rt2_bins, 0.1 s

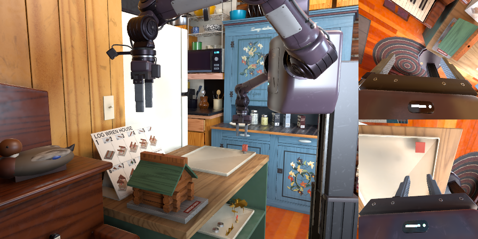R 153 -696 144, 0 1 -100, -94 33 0, 40. L 552 306 422, 0 0 -100, 0 -100 0, 110. Base. Camera 384 1102 499, 9 -99 -14, -100 -9 -1

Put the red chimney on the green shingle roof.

0 121 115 119 127 128 121 163 128 128 128 128 128 128 0 128 128 128
